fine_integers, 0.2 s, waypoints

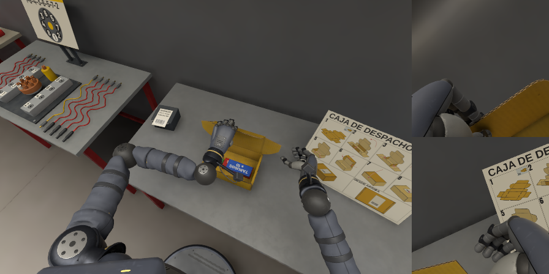R 632 -182 1006, 44 72 -53, 85 -52 0, 40, tips 15 19 124, 21 74 125, 4 75 125, -13 75 122, -28 77 110. L 623 37 1066, 82 1 -58, -58 0 -82, 0, tips 15 -39 124, 18 -51 126, 4 -52 124, -13 -52 122, -28 -54 109. Base. Camera 191 -113 1702, 47 31 -83, 44 -89 -8
63228,-18208,100625,-20935,-11707,-11593,3988,1495,1935,12438,2060,7392,12523,408,7454,12521,-1264,7511,12181,-2798,7652,10955,62281,3711,106623,-16464,16415,-8457,0,1451,-3865,12378,1834,-5114,12571,376,-5211,12377,-1270,-5154,12233,-2824,-5440,10925,0,0,0

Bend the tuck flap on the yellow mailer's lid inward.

63382,-18193,100547,-20943,-11697,-11576,3982,1505,1949,12509,2058,7396,12521,408,7395,12569,-1270,7448,12113,-2791,7637,10956,61594,3743,104289,-15109,15063,-9729,37,1751,-5765,11578,1934,-3614,11971,476,-4811,12177,-1175,-4631,12006,-2924,-5240,10925,8,0,4
